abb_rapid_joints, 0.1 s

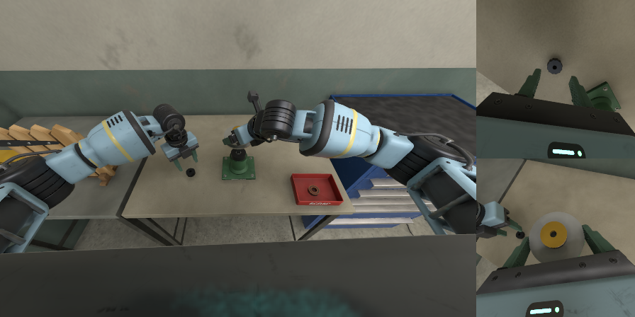R joints 87 30 -77 109 -134 66 48, 539 -21 193, 58 39 -71, 55 -83 -1, 98. L joints 82 33 -75 88 -108 91 90, 517 179 73, 1 -1 -100, 61 -79 1, 56. Torso joints 491. Base. Head -2 50. Camera 127 -3 560, 64 -3 -77, -4 -100 0
T_ROB_R: MoveAbsJ [87.5,30.0,-77.5,109.4,-133.8,66.1,47.9], vmax, fine, tool0;
T_ROB_R: g_MoveTo 97.9;
T_ROB_L: MoveAbsJ [82.2,32.6,-74.9,87.7,-108.5,91.2,89.7], vmax, fine, tool0;
T_ROB_L: g_MoveTo 56.3;
Set_torso [490.5];
Set_base [0.0,0.0,0.0];
Set_head [-2.2,50.0];

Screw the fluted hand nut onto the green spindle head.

T_ROB_R: MoveAbsJ [87.4,30.0,-77.4,109.6,-134.0,66.1,48.1], vmax, fine, tool0;
T_ROB_R: g_MoveTo 88.0;
T_ROB_L: MoveAbsJ [80.6,32.2,-75.6,86.2,-109.8,89.6,90.1], vmax, fine, tool0;
Set_base [0.0,-0.2,0.0];
